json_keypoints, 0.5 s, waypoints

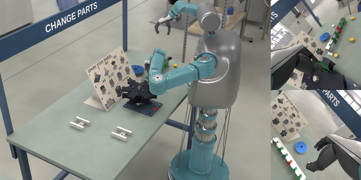R 399 -299 348, 0 0 -100, 100 0 0, 60, tips 15 9 125, 21 85 125, 4 84 125. L 399 85 215, 1 -1 -100, -75 66 -2, 1, tips 18 -36 124, 17 -58 125, 6 -45 63. Base. Camera -26 2002 1348, 22 -81 -54, -96 -27 1
{"right": {"points": [398.7, -298.9, 467.5, 358.5, -298.8, 347.5, 439.0, -299.2, 347.6], "thumb": [14.9, 9.1, 124.6], "index": [20.7, 84.7, 125.3], "middle": [4.2, 84.4, 125.4]}, "left": {"points": [398.0, 86.1, 335.4, 391.6, 91.5, 215.3, 407.2, 77.7, 215.6], "thumb": [17.9, -35.8, 123.7], "index": [16.7, -58.1, 125.3], "middle": [6.4, -45.1, 62.5]}, "base": [0.0, 0.0, 0.000]}

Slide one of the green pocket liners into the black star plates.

{"right": {"points": [398.8, -298.8, 467.5, 358.5, -298.7, 347.5, 439.1, -299.1, 347.5], "thumb": [14.8, 9.4, 124.6], "index": [20.6, 85.7, 125.3], "middle": [4.2, 84.2, 125.4]}, "left": {"points": [397.6, 87.1, 331.0, 394.0, 92.3, 210.7, 408.0, 78.0, 211.4], "thumb": [18.9, -61.7, 111.7], "index": [21.7, -30.1, 111.3], "middle": [6.4, -45.1, 62.4]}, "base": [0.0, 0.2, 0.000]}
